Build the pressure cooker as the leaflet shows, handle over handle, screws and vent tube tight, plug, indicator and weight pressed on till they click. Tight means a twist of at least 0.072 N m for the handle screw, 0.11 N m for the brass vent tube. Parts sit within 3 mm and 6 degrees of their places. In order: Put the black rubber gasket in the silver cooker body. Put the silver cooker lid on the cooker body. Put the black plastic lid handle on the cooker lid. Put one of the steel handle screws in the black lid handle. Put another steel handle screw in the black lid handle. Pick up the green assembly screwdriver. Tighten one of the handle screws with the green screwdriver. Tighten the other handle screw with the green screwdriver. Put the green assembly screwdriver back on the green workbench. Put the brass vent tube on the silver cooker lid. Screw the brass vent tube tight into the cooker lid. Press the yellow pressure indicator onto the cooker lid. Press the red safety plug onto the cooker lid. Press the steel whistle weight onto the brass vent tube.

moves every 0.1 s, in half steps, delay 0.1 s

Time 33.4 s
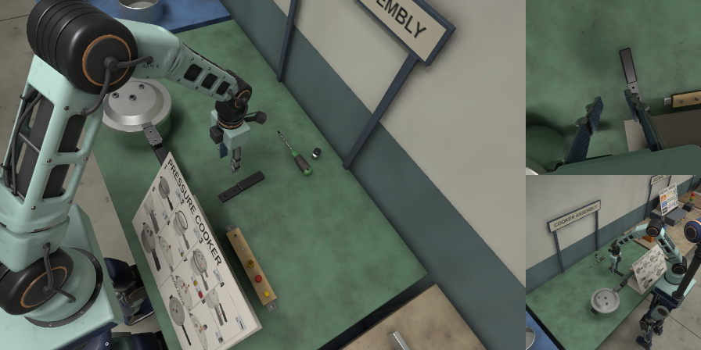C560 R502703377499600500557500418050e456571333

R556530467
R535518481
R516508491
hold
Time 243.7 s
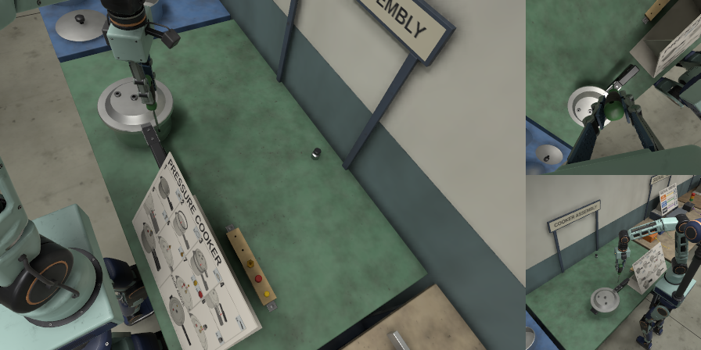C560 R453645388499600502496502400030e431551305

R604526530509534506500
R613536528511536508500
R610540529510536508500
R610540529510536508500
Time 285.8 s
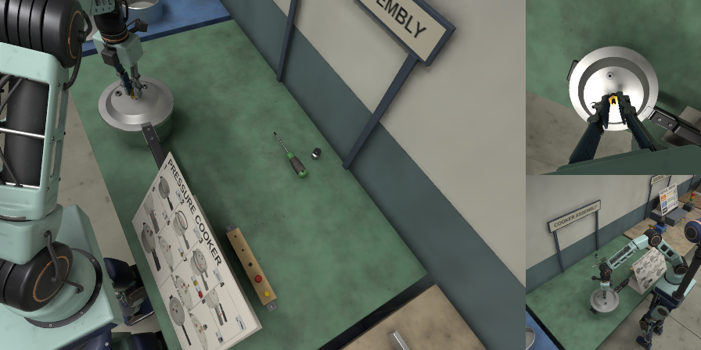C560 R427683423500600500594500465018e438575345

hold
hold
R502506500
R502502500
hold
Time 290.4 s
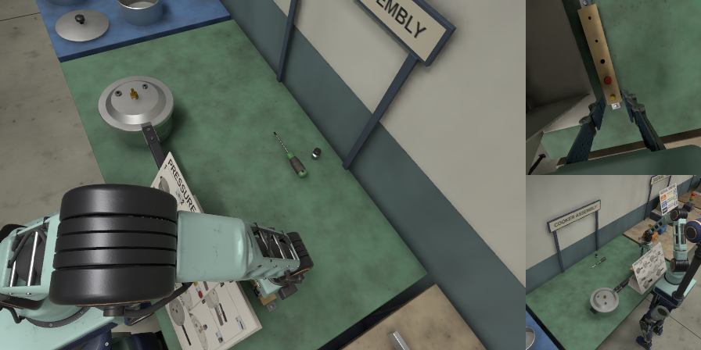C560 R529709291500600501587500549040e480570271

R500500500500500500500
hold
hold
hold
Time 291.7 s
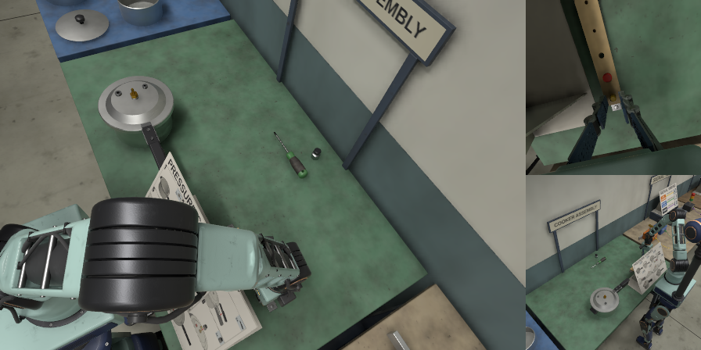C560 R530716288500600500586500550027e485574271

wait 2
R500500500
hold
R500500500500500500473
hold
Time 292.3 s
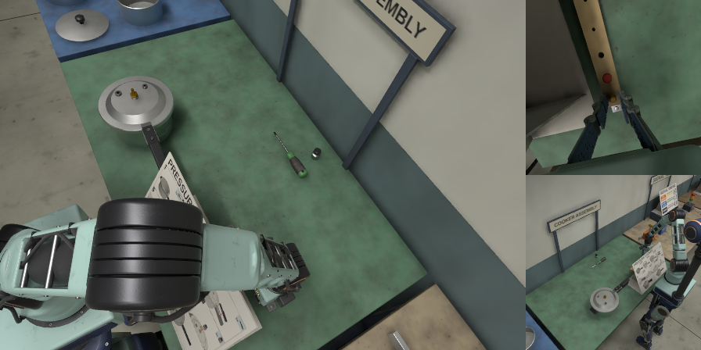C560 R530717288500600500587500550027e485574271

hold
hold
hold
hold
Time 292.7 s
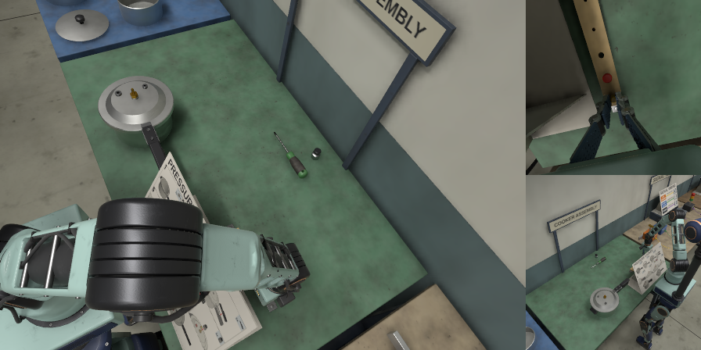C560 R530717288500600500587500550013e485574271

hold
hold
R500494500
R500486500
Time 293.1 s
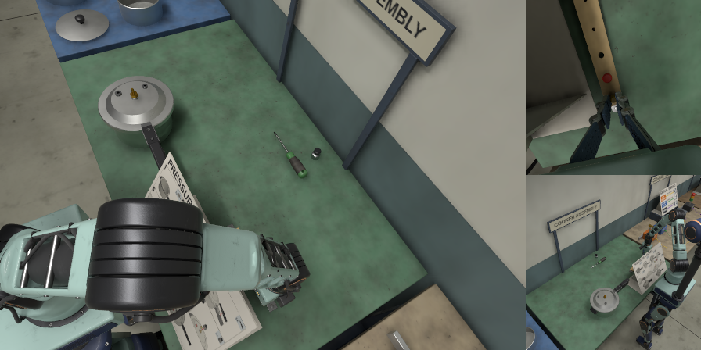C560 R530717288500600500587500550012e485574271

R500474502
R496464507
R489458524
R482454547
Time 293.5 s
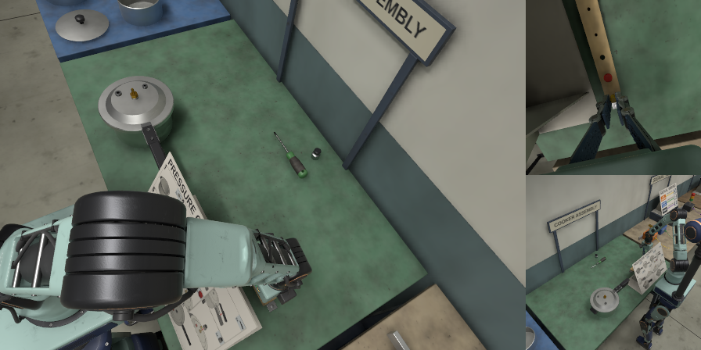C560 R529711289500600500587500550012e482571271

R471454571500502500500
R462456592
R453464605500502502500
R451470608500502502500
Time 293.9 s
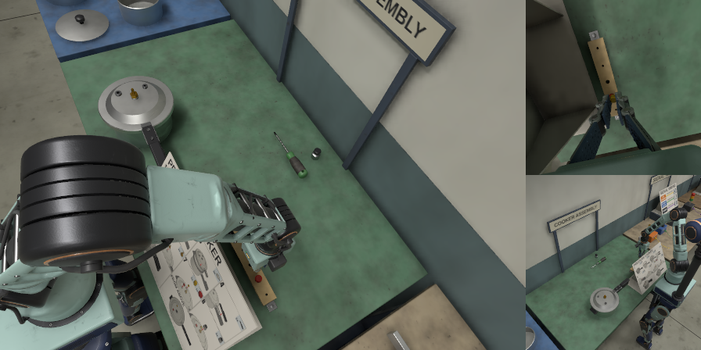C560 R522701306501600500587499549012e474564278

R448474610
R446474609502502500500
R445474607502504500500
R443474605
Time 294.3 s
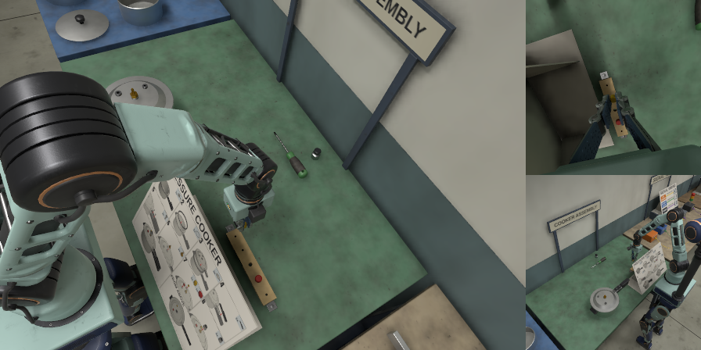C560 R511695330501600500588499548012e468561290

R441474604500502502500
R439474606500502502500
R437476605502502500500
R437476603502502500500
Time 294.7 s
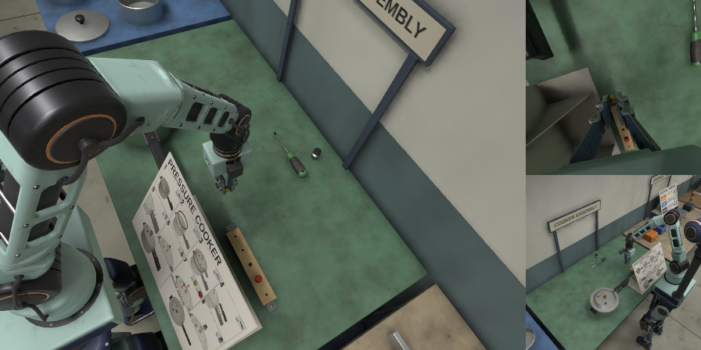C560 R498689354500600500589500546012e463559300

R434474600
R432474600500502500500
R430476600e493512543
R428476599502502500500
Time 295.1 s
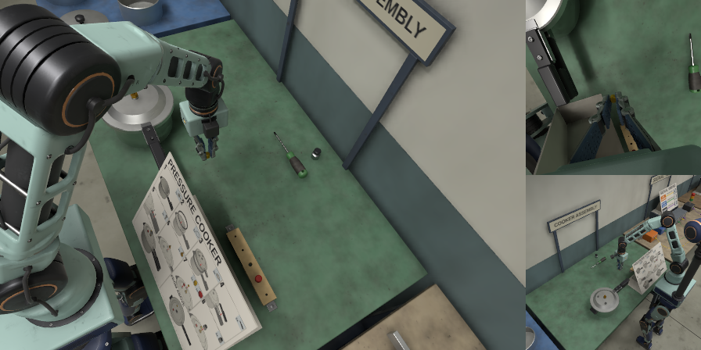C560 R483684376501600500590499544012e459560310

R428476597502504502500
R427474595
R425474595
R421474594502502500500
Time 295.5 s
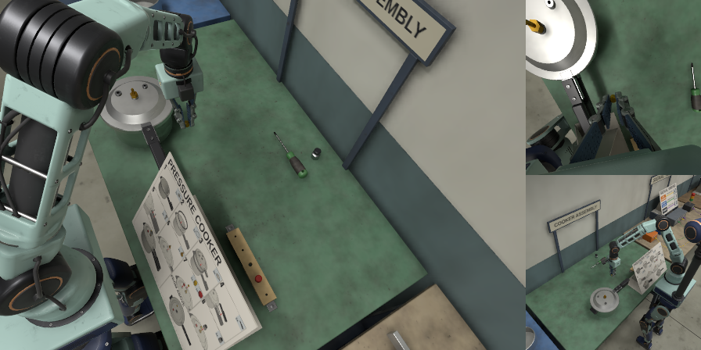C560 R467678397500600500590500543012e457564321

R421476594
R419478591500502500500
R418486587500502500500
R418496587502502498500
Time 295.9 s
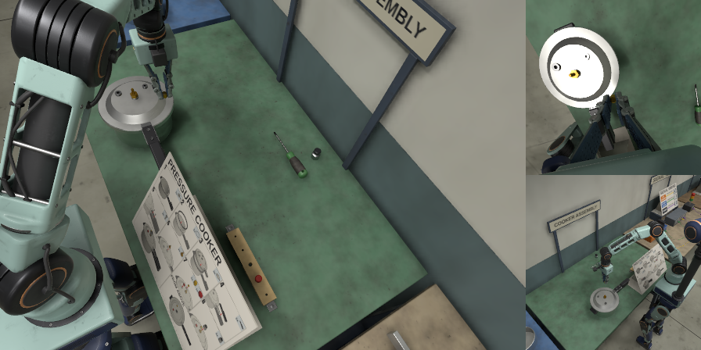C560 R452673415500600499591500541012e452570334

R427510576502502498500
R433520566502502500500
R453522547
R471516529
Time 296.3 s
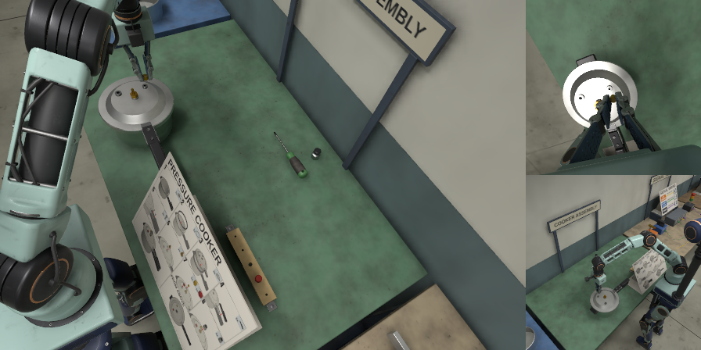C560 R435674432500600499592500540012e444581349

R487508514
hold
hold
hold
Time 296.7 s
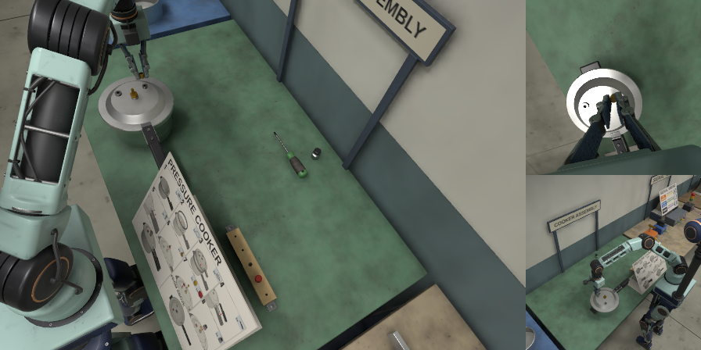C560 R432677436500600500592500540012e442584352

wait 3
R501502496
R504506493
R506512491
R506514489
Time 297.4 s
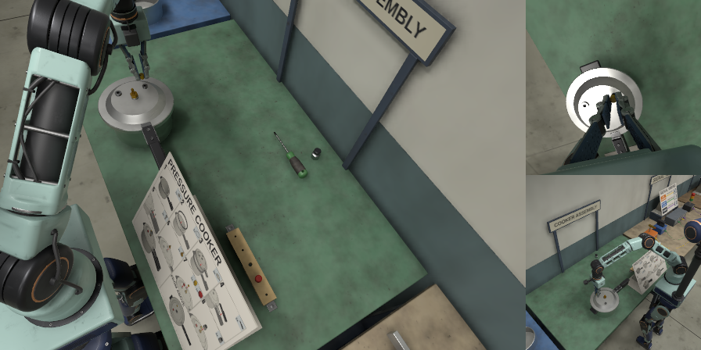C560 R432677435500600500592500540012e443584352

R504512493
R501508496
R500504498
hold
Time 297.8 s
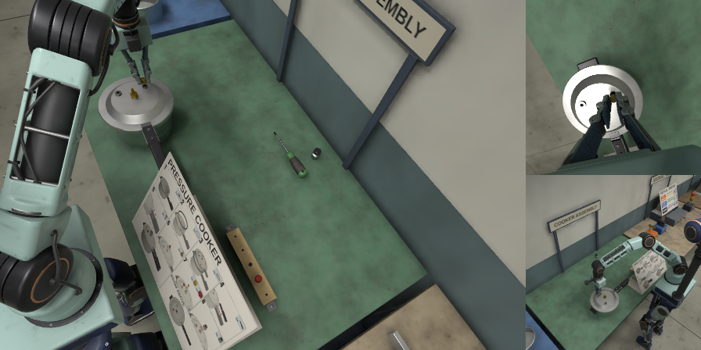C560 R433680434500600500592500540012e443583351

hold
hold
R500504500
R500508500
R500512500
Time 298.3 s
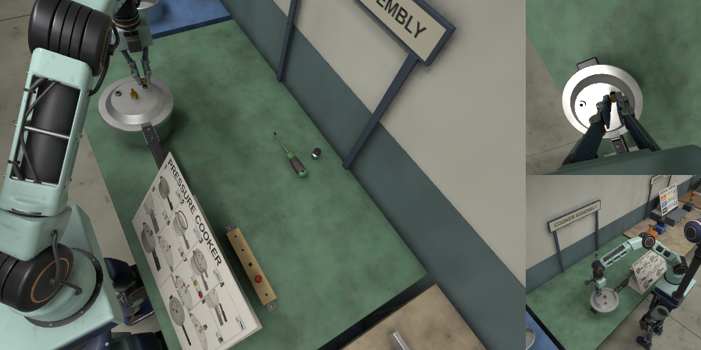C560 R433680433500600500592500540012e443583351

R500510500
R500510500
R500510500
hold
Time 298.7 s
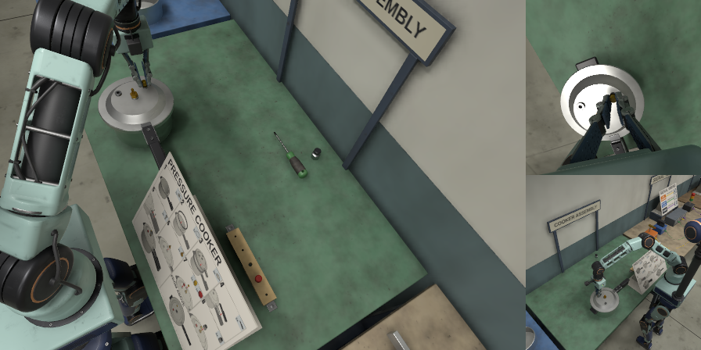C560 R433682434500600500592500540012e444584352

R500500500
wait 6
R500502500
R500506500
R500510500
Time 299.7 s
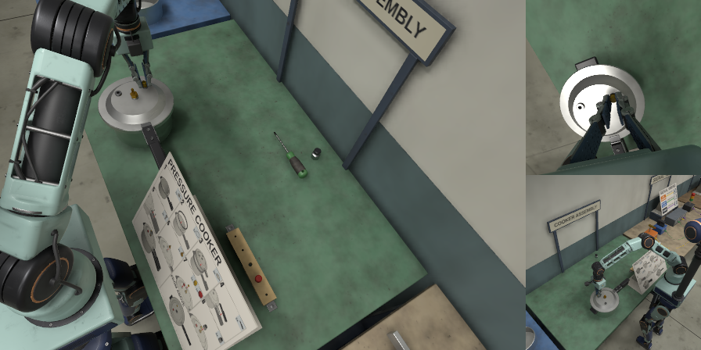C560 R433683434500600500592500540012e444584352

R500514500
R502518500
R502522500
R500526498
